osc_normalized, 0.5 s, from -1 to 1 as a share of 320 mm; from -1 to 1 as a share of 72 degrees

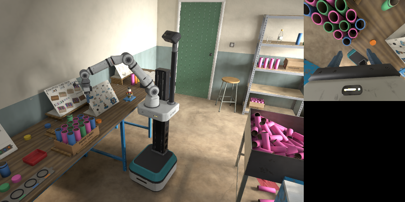R 552 -340 344, 0 0 -100, -60 -80 0, 76. Base. Camera 1540 912 1057, -77 -47 -43, -53 85 1

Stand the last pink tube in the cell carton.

[-0.010, 0.005, 0.004, 0.000, 0.000, 0.000, -0.38, 0.000, 0.000, 0.000]
